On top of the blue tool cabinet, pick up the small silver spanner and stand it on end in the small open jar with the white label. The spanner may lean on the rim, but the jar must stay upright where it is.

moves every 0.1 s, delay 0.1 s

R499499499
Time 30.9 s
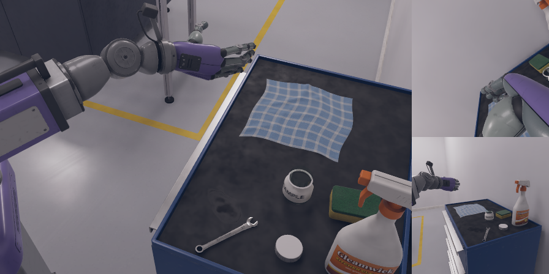C546 R511614432550512586584515448093t515490622i521603619m504605623r487605619l472601598e441610388

Rm500499500
Ri498500500m500485501r500493502l500498501
Ri496500500m500461494r500464501l501481507
Ri495500500m501442477r501442485l504457503
Rm502448466r503438464l509439482
Rm502469470r504460461l509451468
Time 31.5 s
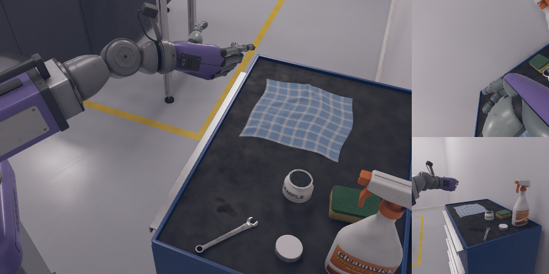C546 R511614432550512586584515448071t515490622i517603619m505548605r488549608l475560603e441610388

Ri499500500r503483471
Rm501497493r501497489l503492483
Rr500499495l502498494
R500500495499500501500t500504500i500497501r500499497l501499497
R501501489497501503500t500508500i500494502
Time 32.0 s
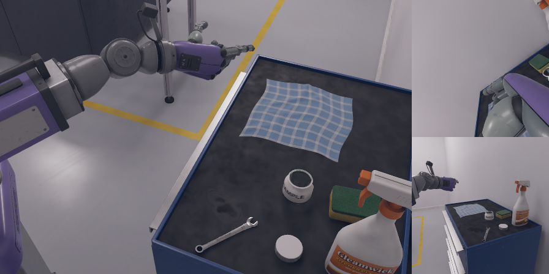C546 R511615432550512585584516448064t515491622i516603619m506537587r491532580l481532572e441610388

R502503482494502505500t500510500i499491503
R502506476492503507500t500511499i499490502l501500500
R502509470489503509500t500510496i499490497
R502512464487504511500t500511489i500490492
R502515460485504512500t500510487i501490487
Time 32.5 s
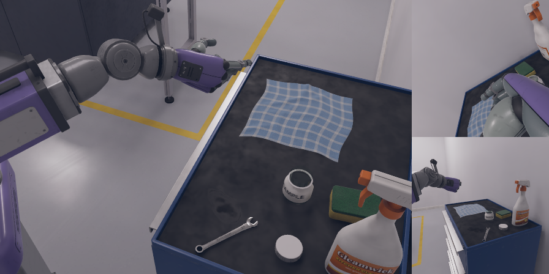C546 R512619419551532579579518442039t515508618i515587619m506537587r491531579l482532571e442605381

R502517459485504512500t501510489i502490487
R503519459485504513500t501509492i502490491
R503521459485505513500t501509495i501490496
R502522459485505513500t501510497i501491499
R501523459484504512500t501506498
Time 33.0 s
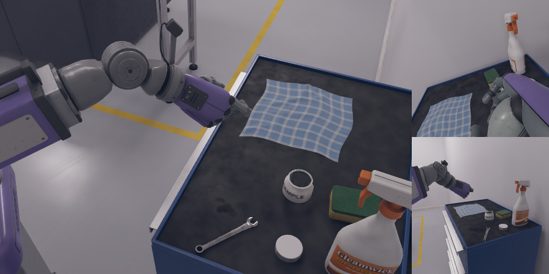C546 R513631398546562564571518432017t517522605i517572606m507537587r491531579l482532571e446602372

R500525459484504512500i501495499
R500527460484505513500t500502499
R499529461485505513500t500502500
R499530462485505513500t500503500i500499500
R498531463484505513500t500500499i500497500r500500499l501500500
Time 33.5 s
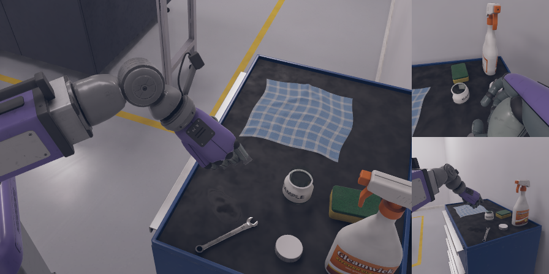C546 R513646377534584542562514423009t517528604i518567605m507537587r491531579l482532571e453605367

R498532465484505512500t501504498i501493497m500498496r500499496l501500497
R497533467484505512500t500500501i499500500m499500500r500500499l501500500
R496533469484504513500t500501501i499502501m500500501l500500501
R496533471484504513500m500501502
R496534472484505513500
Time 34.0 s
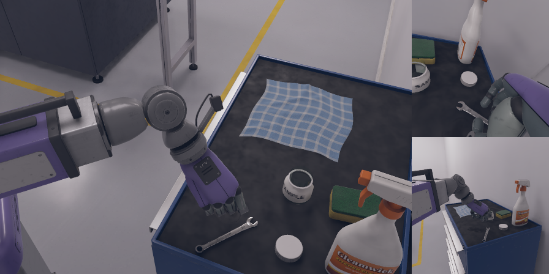C546 R510665359513598513553504416007t517529604i518566605m506536587r491531578l481532570e461615365

R496531477486505511500
R496526482488504509500
R497517488491502506500
R498508494
hold
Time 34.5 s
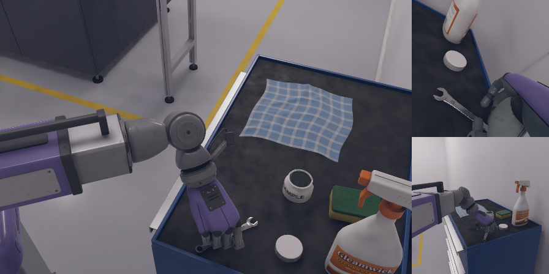C546 R509675352502600498550497413007t517529604i518566605m506536587r491531578l481532570e466624367

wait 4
R499498499
hold
R499499499
hold
hold
hold
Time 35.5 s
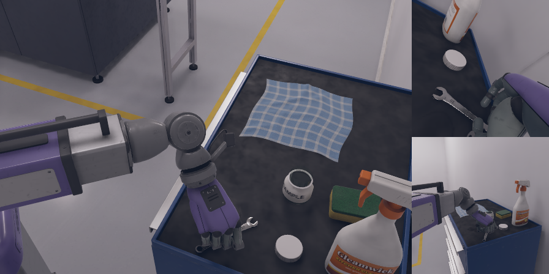C546 R508675352502600497550497413007t517529604i518566605m506536587r491531578l481532570e466624367

R500500500
R500502501500500501500
R500503501
R500504501500499500500
R500504501500499500500
R500504501
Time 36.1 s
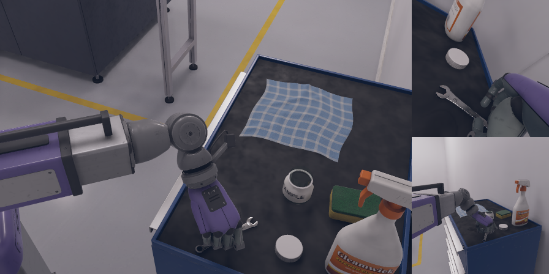C546 R509677353501600497550497414007t517529604i518566605m506536587r491531578l481532570e467626368

R500504500
R500504499
R499504499
R499505499
R499505499
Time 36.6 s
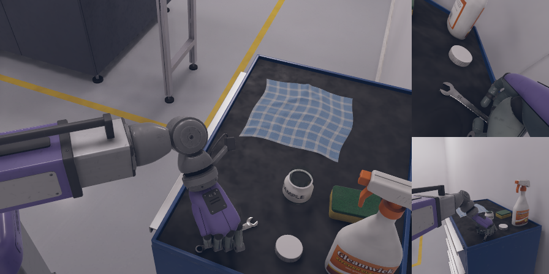C546 R509679353501600497550497414007t517529604i518566605m506536587r491531578l481532570e467628368

R499499499
Ri500501501
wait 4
Rt500502500i500498499
Rt500505500i500495499
hold
Ri501496499
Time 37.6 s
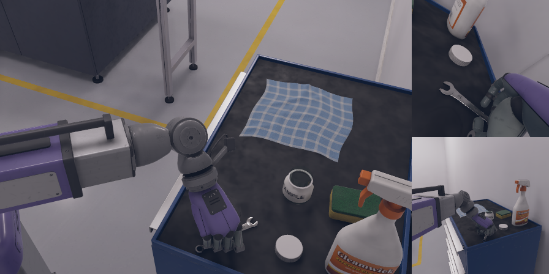C546 R509679353501600497550497414003t517532604i518563604m506536587r491531578l481532570e467628368

Ri501496499
Rt500501500i501496499
Rt500502500i500496499
Rt500503500i500496499
Rt500504500i500496500
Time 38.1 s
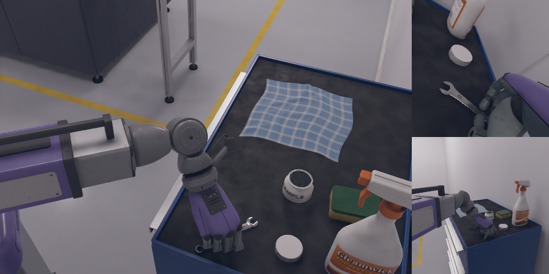C546 R509679353501600497550497414000t517536604i519558603m506536587r491531578l481532570e467628368

Ri500496500
R500500500t500500499i500499500
R500503499t501502498i501497498m500499498r500499498l501500498
R499504499t501503497i501497497m500498496r500499496l502499496
R499504499m500498496
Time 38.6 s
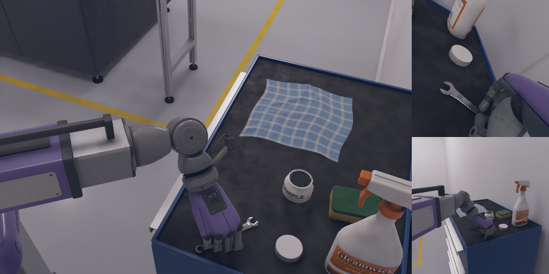C546 R509679353501600497550497414000t518537603i520556603m506536585r491531576l482531569e467628368

Rm500498496r500499496l502499496
R500504499t500502499m500498496r500499496l501500496
Rm500498496r500499496l501500497
R500504499m500499496r500499496l501500497
R500505499m500499496r500499496l501500498
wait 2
R500498499499499501500m500501498r500500497l500501500
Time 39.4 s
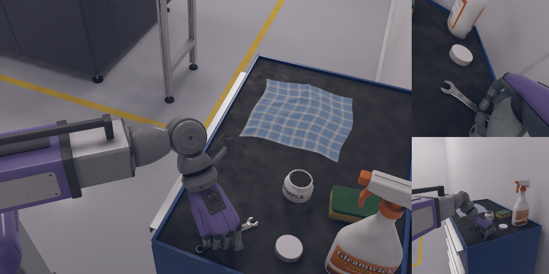C546 R509679353502600497550497414000t518538603i520557602m507532576r492529569l483530561e467628368

R500491499499497501500
R500484499497495500500
R500480499496494500500i501495498m500500498r500500497l501500499
R502478501494492500500t500502498m500500497r500500497l501500498
R503477502493491501500m500499497r500500496l501500498
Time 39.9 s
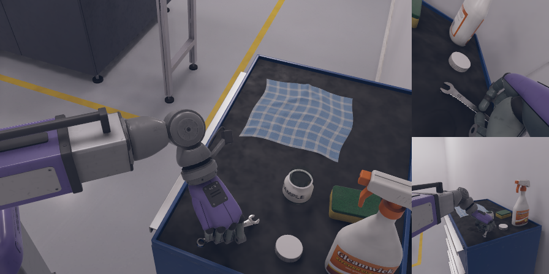C546 R510672353501600491558492419000t518538604i520556603m507533573r492529567l483531559e466623369

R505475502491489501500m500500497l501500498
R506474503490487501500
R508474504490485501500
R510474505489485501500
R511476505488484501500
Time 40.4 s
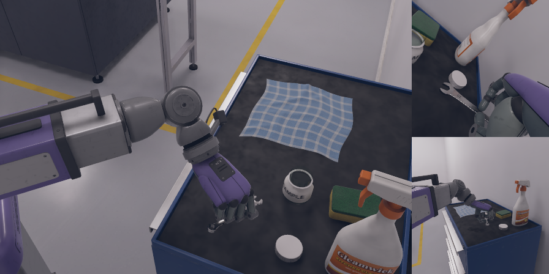C546 R514659354502597474575481437000t518538604i520556604m507533571r492529565l483531557e465616372

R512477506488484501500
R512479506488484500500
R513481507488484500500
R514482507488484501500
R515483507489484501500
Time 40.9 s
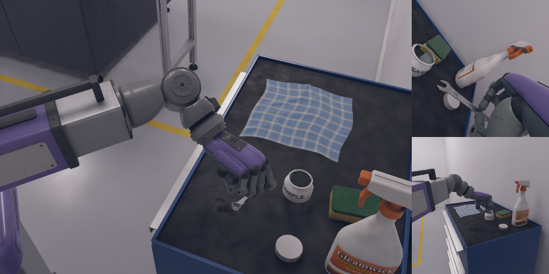C546 R522648358511588454591472469000t518538603i520557604m507533570r492529565l483531557e466612376

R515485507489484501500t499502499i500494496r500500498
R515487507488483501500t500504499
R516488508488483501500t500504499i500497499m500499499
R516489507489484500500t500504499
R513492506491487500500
